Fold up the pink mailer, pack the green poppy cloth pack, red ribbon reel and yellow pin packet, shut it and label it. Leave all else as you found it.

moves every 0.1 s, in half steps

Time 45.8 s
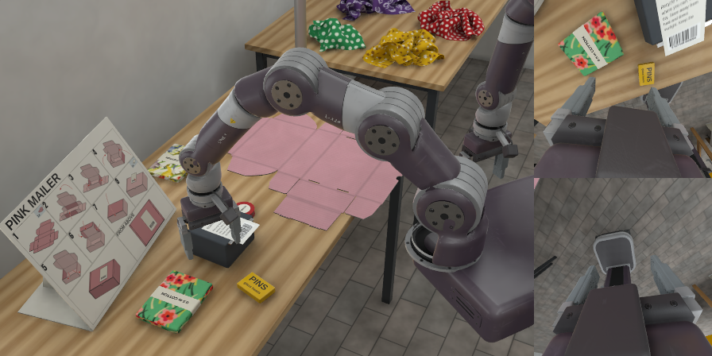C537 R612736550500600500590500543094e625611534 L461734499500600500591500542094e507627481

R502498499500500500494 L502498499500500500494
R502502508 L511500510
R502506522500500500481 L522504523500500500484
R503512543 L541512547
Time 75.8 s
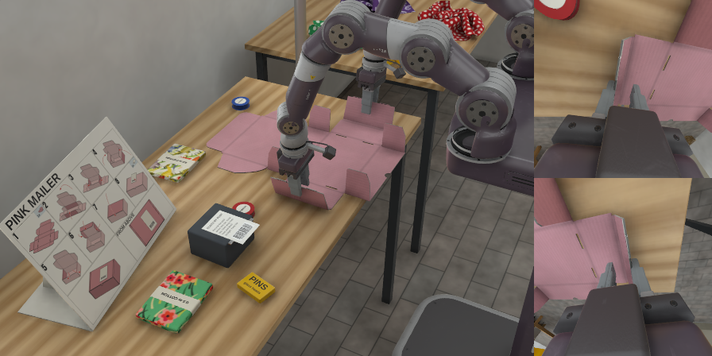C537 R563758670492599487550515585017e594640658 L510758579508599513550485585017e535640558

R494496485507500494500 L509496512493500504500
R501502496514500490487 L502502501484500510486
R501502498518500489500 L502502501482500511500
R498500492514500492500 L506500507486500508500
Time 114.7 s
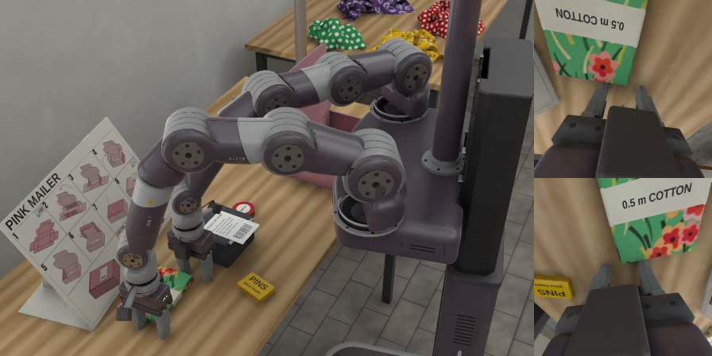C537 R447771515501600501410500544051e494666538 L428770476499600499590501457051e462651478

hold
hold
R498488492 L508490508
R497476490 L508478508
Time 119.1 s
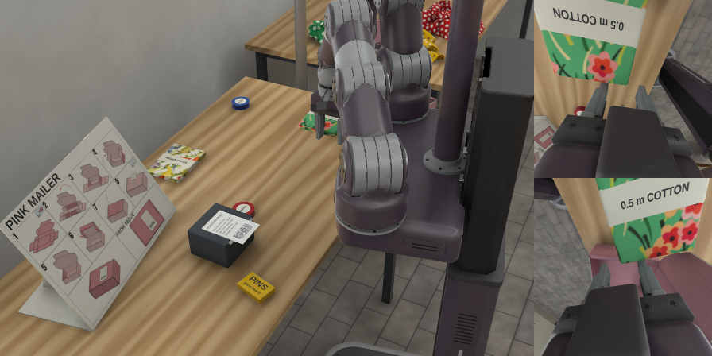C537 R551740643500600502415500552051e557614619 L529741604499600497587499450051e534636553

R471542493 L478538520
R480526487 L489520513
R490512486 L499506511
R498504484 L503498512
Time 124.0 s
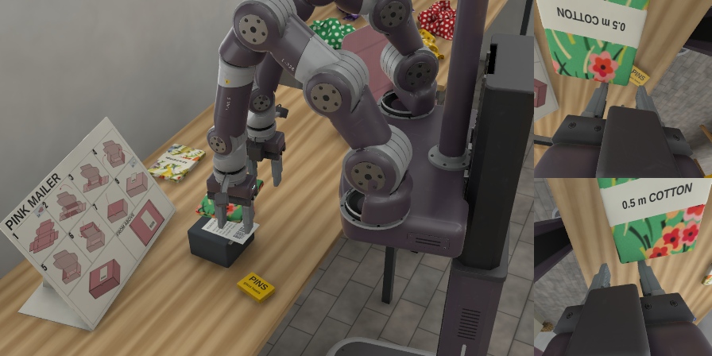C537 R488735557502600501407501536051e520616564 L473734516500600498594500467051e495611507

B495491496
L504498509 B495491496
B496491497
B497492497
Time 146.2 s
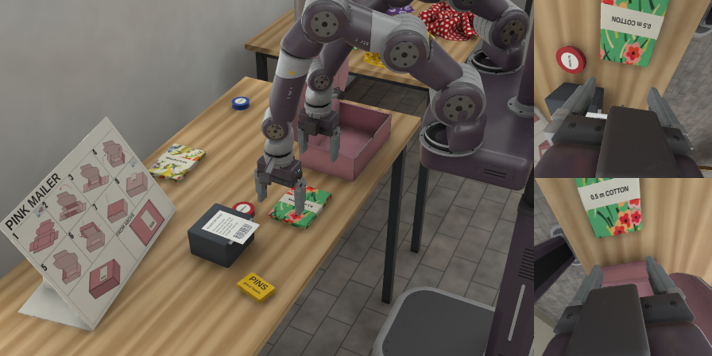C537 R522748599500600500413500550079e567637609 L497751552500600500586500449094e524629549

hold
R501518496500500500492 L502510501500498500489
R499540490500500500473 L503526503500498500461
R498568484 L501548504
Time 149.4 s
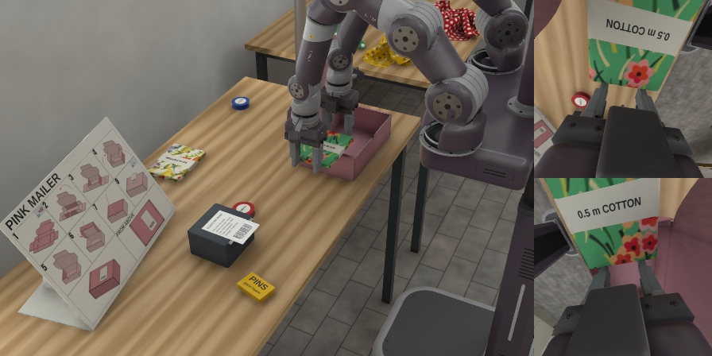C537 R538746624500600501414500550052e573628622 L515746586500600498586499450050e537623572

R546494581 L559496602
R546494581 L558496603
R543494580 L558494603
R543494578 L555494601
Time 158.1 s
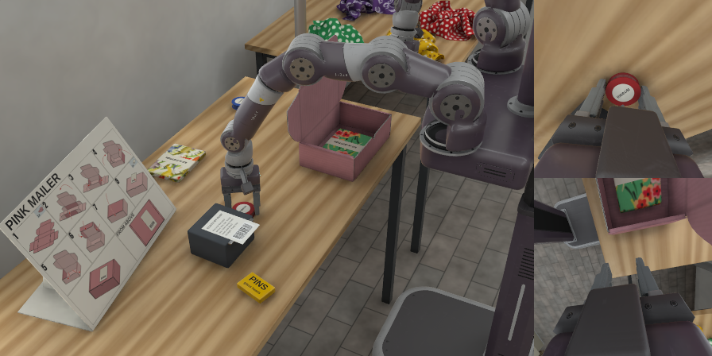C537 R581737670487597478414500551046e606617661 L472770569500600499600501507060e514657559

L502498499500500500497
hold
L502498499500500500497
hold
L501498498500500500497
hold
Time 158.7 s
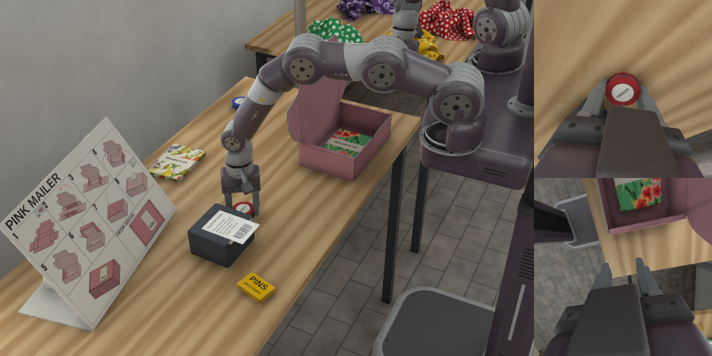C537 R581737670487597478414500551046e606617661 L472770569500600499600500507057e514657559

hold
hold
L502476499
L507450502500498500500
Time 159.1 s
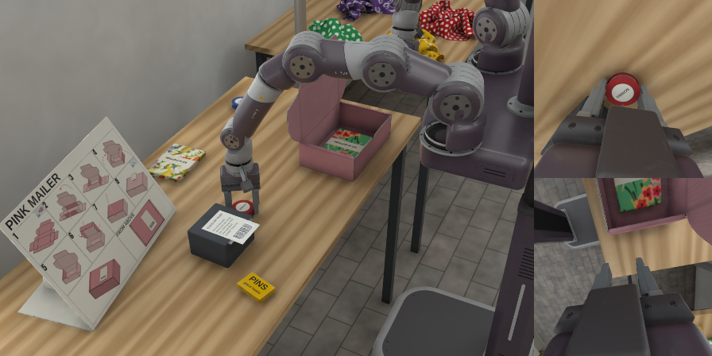C537 R580737670487597478414500551046e606617661 L472767569500600499600500507057e515656559

L532430510502492499500
L561422521502488499500
L589430531500482500500
L605444539500478500500
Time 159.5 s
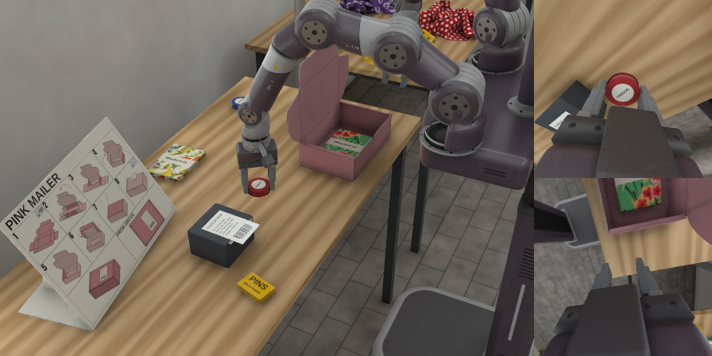C537 R581737670487597478414500551046e606617661 L486752574499600500598501518057e522639562

L615454545499476498500
L614460549499474498500
L611472560501472498500
L606484576501468498500
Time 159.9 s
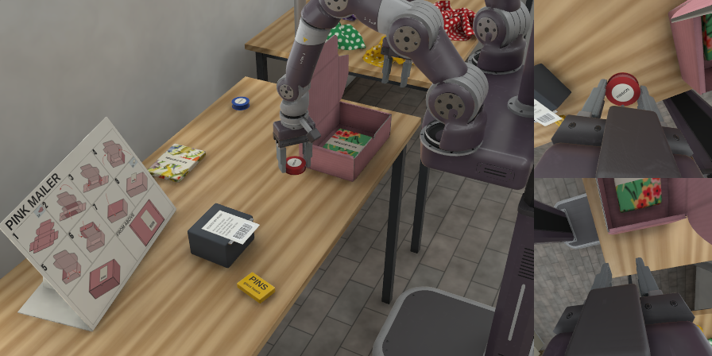C537 R581737670487597478414500551046e606617661 L509745586499600500593501537057e534625570

L601492586501468498500
L597498588501468498500
L595498589501466498500
L593500589501466498500
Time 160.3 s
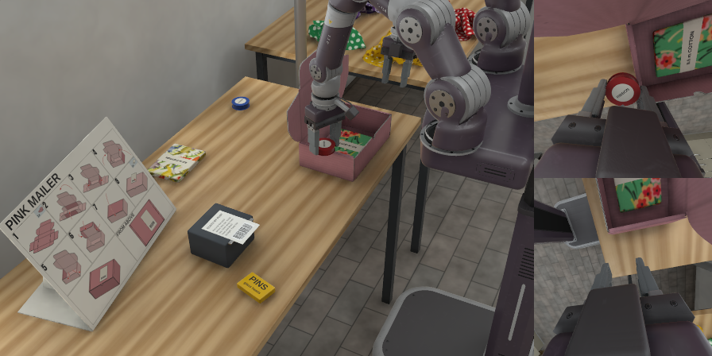C537 R581737671487597478414500551046e606617661 L529745605499600499581501558057e547623583

L592500594501466498500
L584500600501466498500
L568498611501466498500
L550500615502468499500
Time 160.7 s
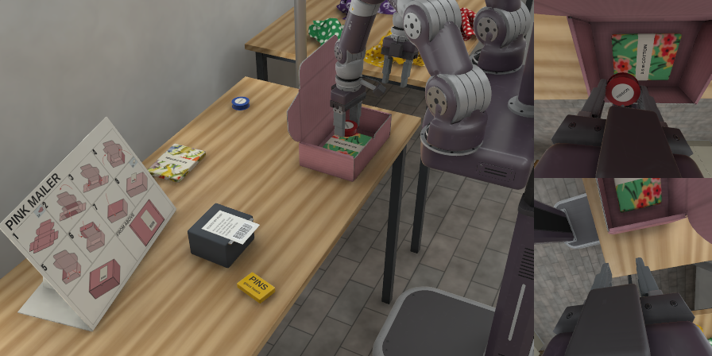C537 R581737671487597478414500551046e606617661 L544745627499600499565501576057e560626595

L536500606502472499500
L526498592504476499500
L517498564504482499500
L511500534502490499500
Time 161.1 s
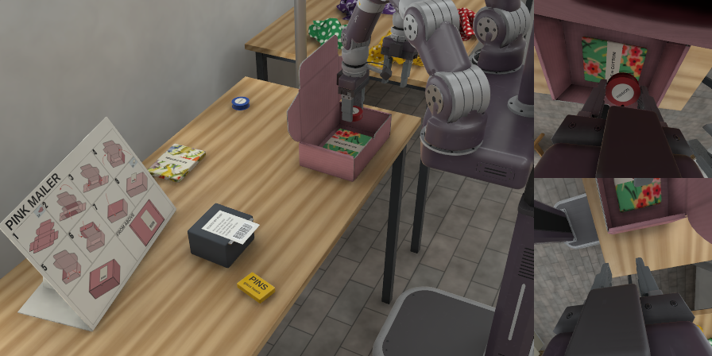C537 R581737671487597478414500551046e606617661 L549745644499600499552501586057e565632603

L505498513
L502498501
R501498498 L500498500502500499500
hold
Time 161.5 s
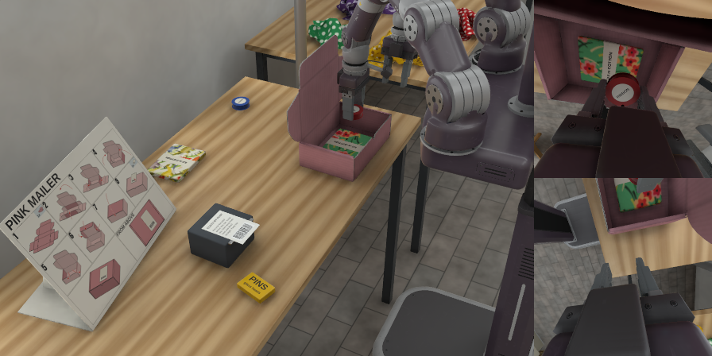C537 R581737671487597478414500551046e606617661 L549745645500600500551500586057e565633604

L499502498
L500516500
L500534500
L500556500
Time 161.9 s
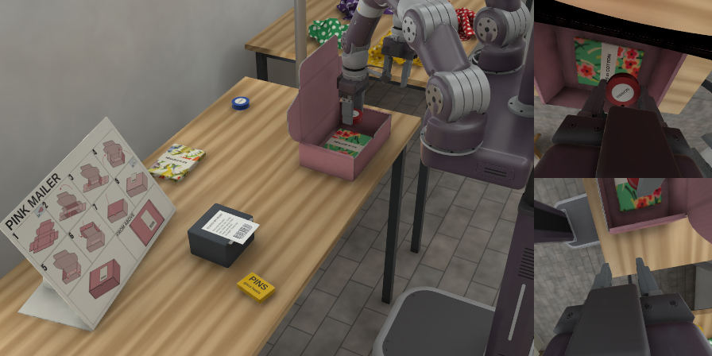C537 R581737671487597478414500551046e606617661 L549750645500600499551501586057e565636606

L498568501
L499562498
L499546498
L501530498
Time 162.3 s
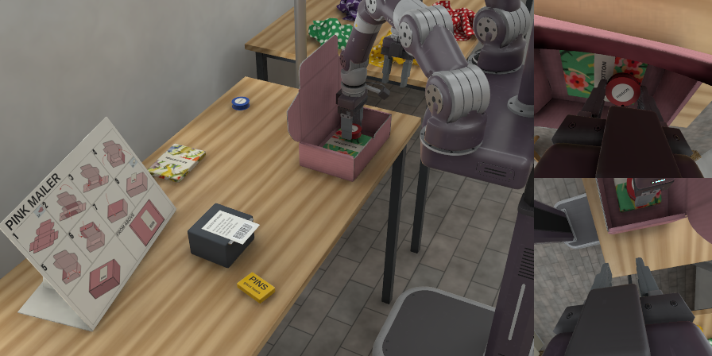C537 R581737671487597478414500551046e606617661 L549762646500600499551501586057e563646609

L501520498
L501512498
L501508498500500500514
L501504498
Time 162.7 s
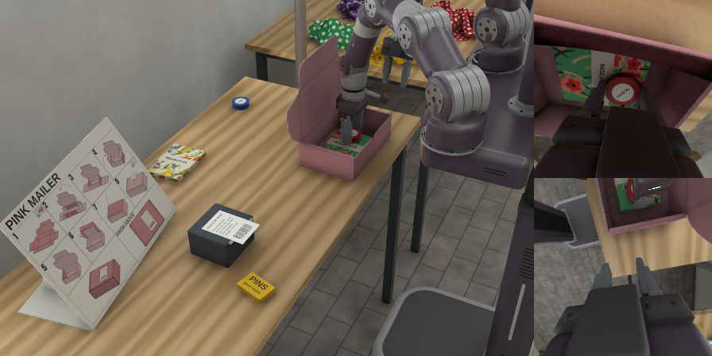C537 R581737671487597478414500551046e606617661 L549765646500600499551501586070e563649610

hold
hold
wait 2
L499476498
L499450498
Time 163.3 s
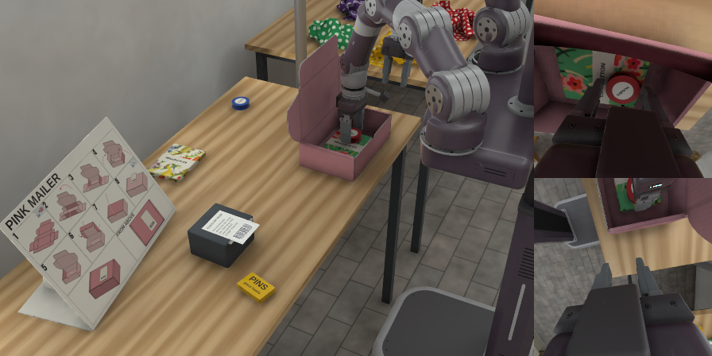C537 R581737671487597478414500551046e606617661 L549762646500600499551501586071e563648610

L499418498
L497400490500500500503
L484412461500502500500
L466438426500504500500
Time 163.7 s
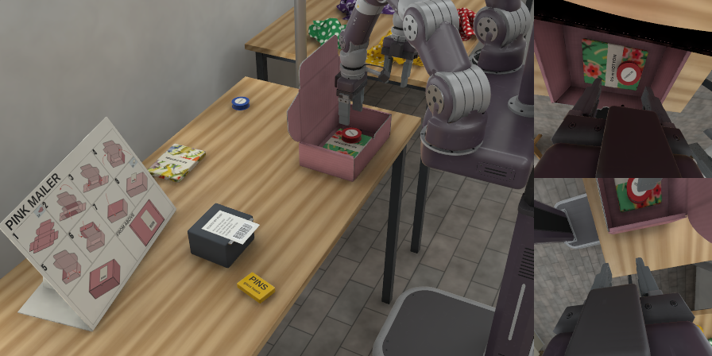C537 R581737671487597478414500551046e606617661 L546745641500600500552500585074e564633603

L453468398499504498500
L448490385498506499503
L446498380498506501500
L446500380498506501500
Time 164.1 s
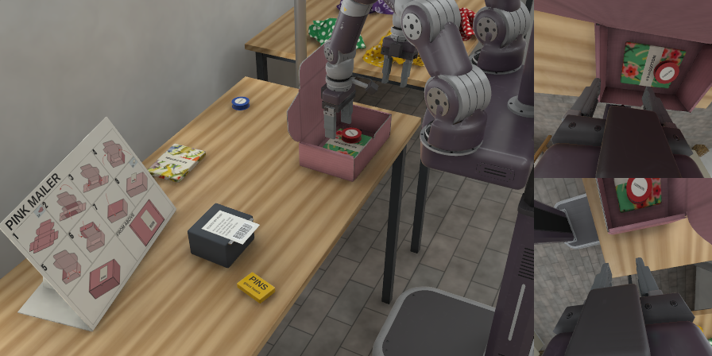C537 R581737671487597478414500551046e606617661 L535742618500600500556500583077e556624591

L446500380498506501500
L446500380498506501504
L446498380498506501500
L446498378498506501500
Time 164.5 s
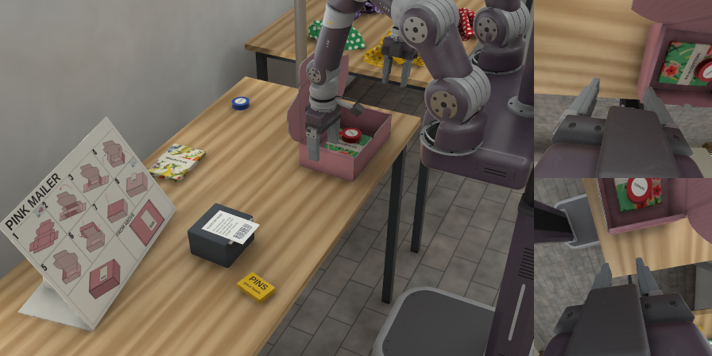C537 R581737671487597478414500551046e606617661 L524742593501600500559499581081e546621578

L446500380
L446500380498504501504
L444500380499506502500
L444500378499506502500
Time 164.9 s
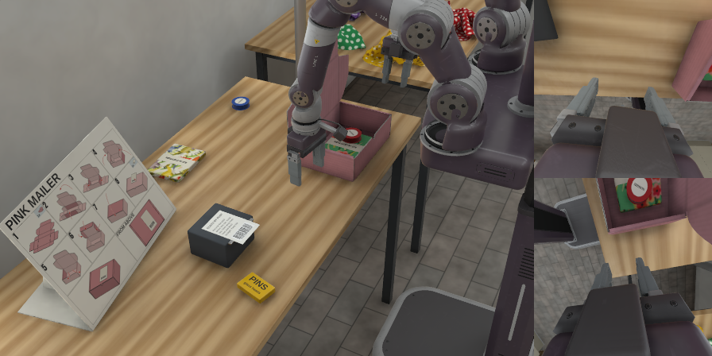C537 R581737670487597478414500551046e606617661 L514742572501600501562499579085e538620561

L446498380498506501500
L446498380496506501504
L446502378496506501500
L446506380498506501500
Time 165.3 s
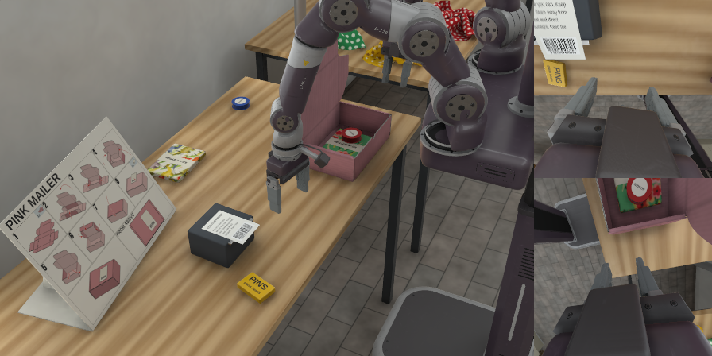C537 R581737670487597478414500551046e606617661 L501743544501600501566499575089e532622545

L446514380498506501500
L446522380497506503504
L447528382
L448528385498504501500
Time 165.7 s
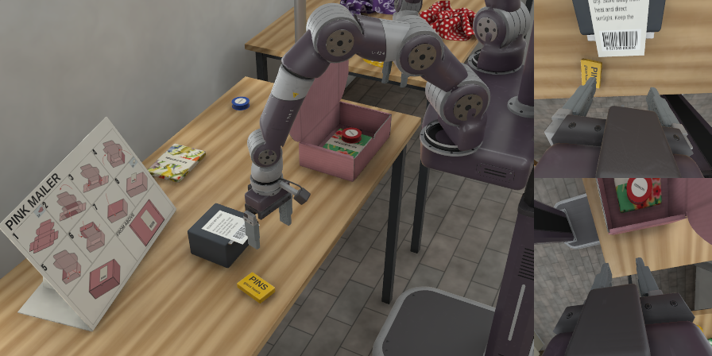C537 R581737670487597478414500551046e606617661 L489748520500600501568499573093e526629529

L455526398498504501500
L461522413499504502500
L474514441
L487506466496502501500
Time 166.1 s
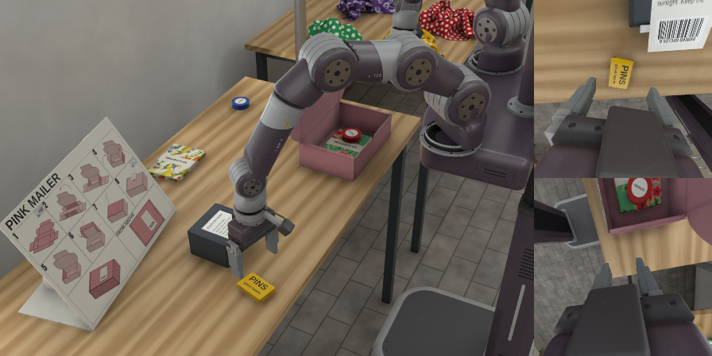C537 R581737670487597478414500551046e606617661 L482752504500600501570499571093e523638518

L496502486
L499500496
hold
hold
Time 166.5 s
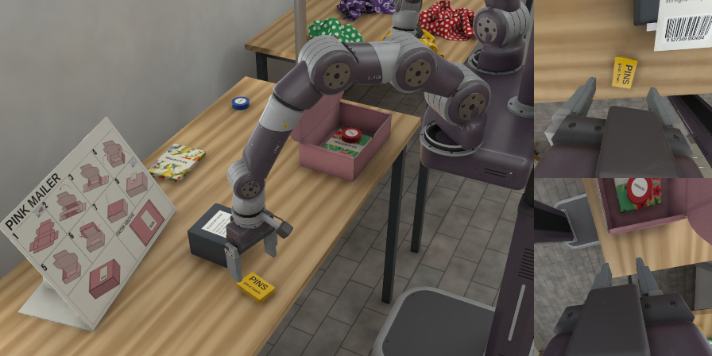C537 R581737670487597478414500551046e606617661 L482752503500600499571500571093e522639517

L502512499501500502497
L504530499
L504548499500498500497
L504558499
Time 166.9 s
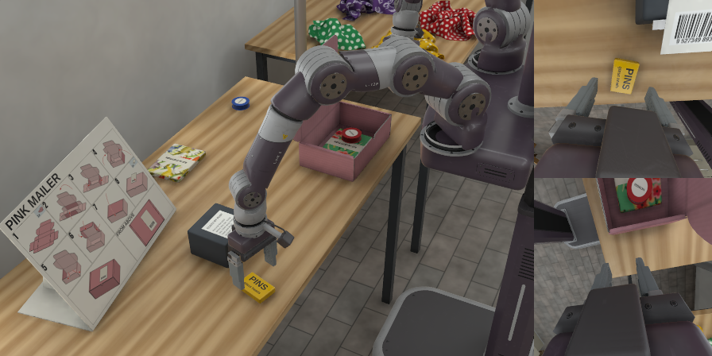C537 R581737670487597478414500551046e606617661 L482760503500600500570500571086e521644517

L504552499500498500497
L504540501
L502530501501500502497
L502522499
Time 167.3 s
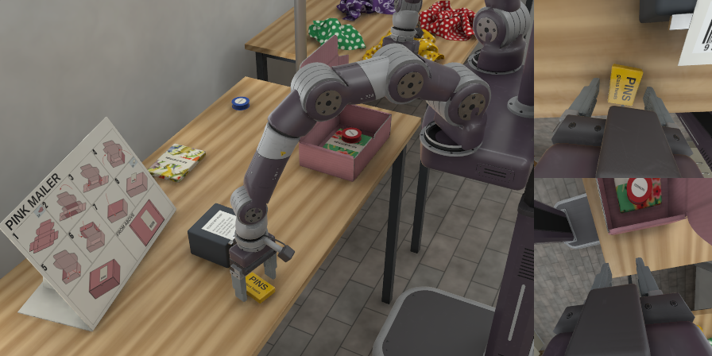C537 R581737670487597478414500551046e606617661 L482769503500600500570500572080e518652516

L502512499500500500497
L502504499
L502500501500500500497
L502498501
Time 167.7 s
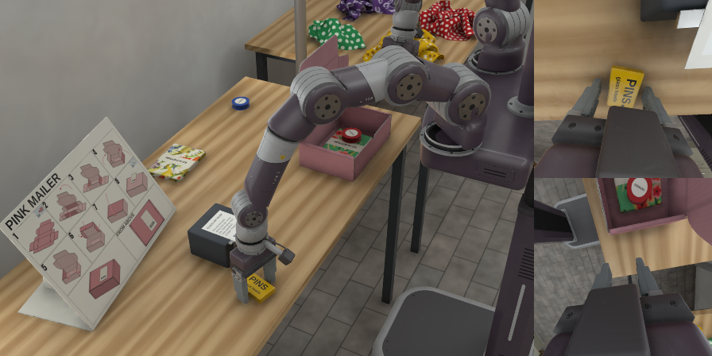C537 R581737670487597478414500551046e606617661 L482770503501600500570500572074e518654515

L502496501499500502497
hold
L502498499500500500497
hold
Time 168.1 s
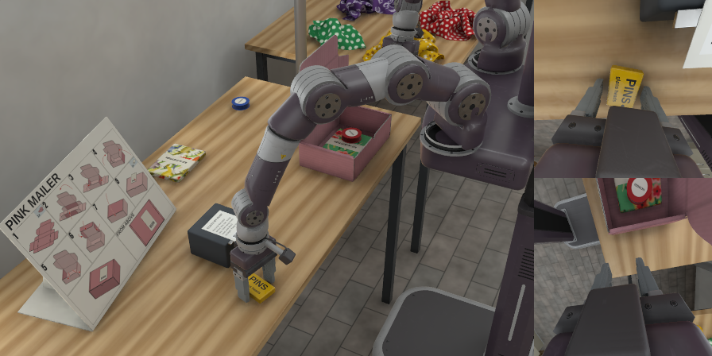C537 R581737670487597478414500551046e606617661 L482770503500600500570500572068e518654516

L500498500500500500497
hold
L502498501500500500497
hold
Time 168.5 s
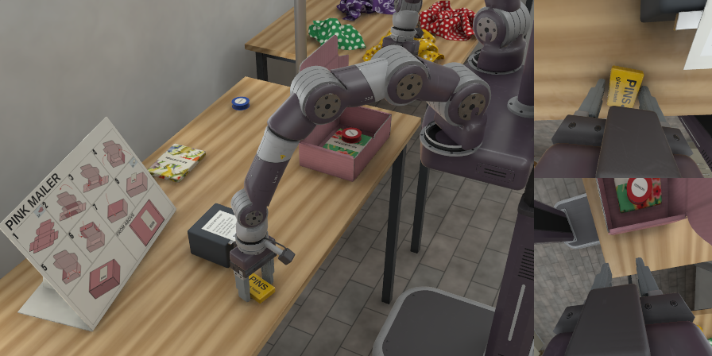C537 R581737670487597478414500551046e606617661 L482770503500600500570500572062e518654516

L502498499500500500497
hold
L502498499500500500497
hold
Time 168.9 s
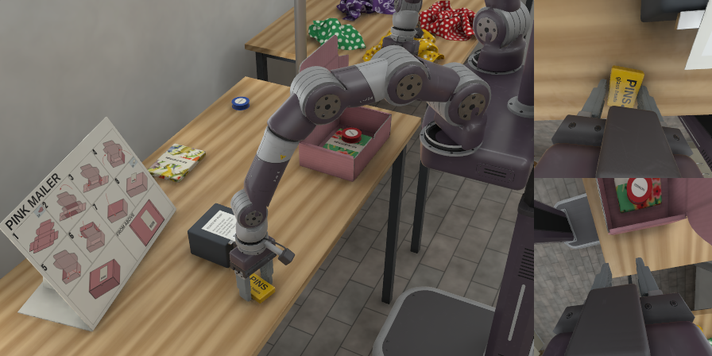C537 R581737670487597478414500551046e606617661 L482770503500600500570500572056e518654516

L502496501500500500497
hold
L502498501500500500497
hold
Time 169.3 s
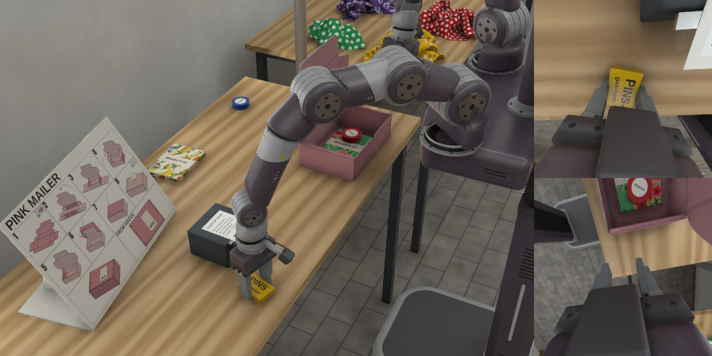C537 R581737670487597478414500551046e606617661 L482770503501600500570500572050e518654516

L502498499501500502497
hold
L502498499500500500497
hold
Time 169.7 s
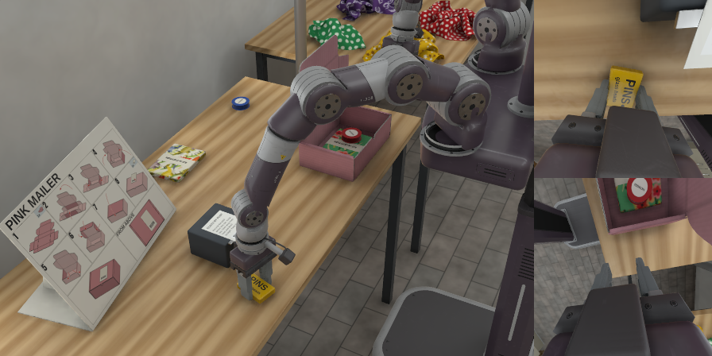C537 R581737670487597478414500551046e606617661 L482770503500600500570500572049e518654516

hold
L502498501500500500497
hold
L502484499
L502462499
L514442513
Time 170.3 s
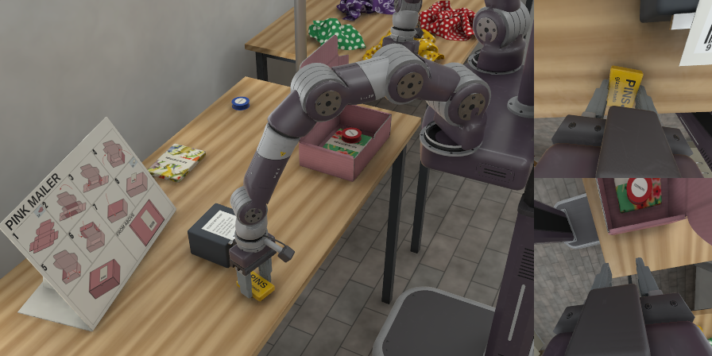C537 R581737670487597478414500551046e606617661 L482767503500600500569500572049e519651516

L533428539499500496500
L554428565500498492500
L570440585501496487500
L578452595500496485500
